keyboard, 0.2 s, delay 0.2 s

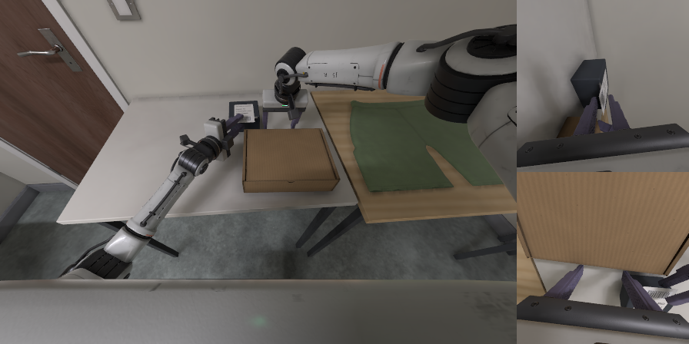R 78 427 519, 0 94 34, -100 0 -1, 92. L -69 408 521, 40 18 90, -1 -98 21, 26. Base. Head 0 54. Camera 488, 0 81 58, 100 0 0

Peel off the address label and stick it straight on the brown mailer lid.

L> w1
